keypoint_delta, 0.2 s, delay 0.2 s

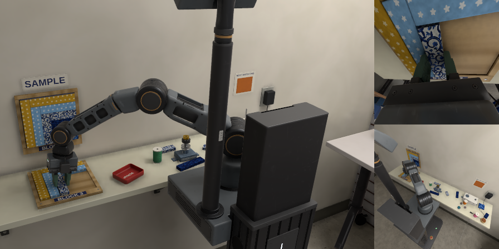R -423 786 1164, -13 99 -7, 87 15 47, 30. Base. Camera 1697, 2 42 91, 100 -4 0

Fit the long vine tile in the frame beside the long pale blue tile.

R500502500486497492512502506 B500500500
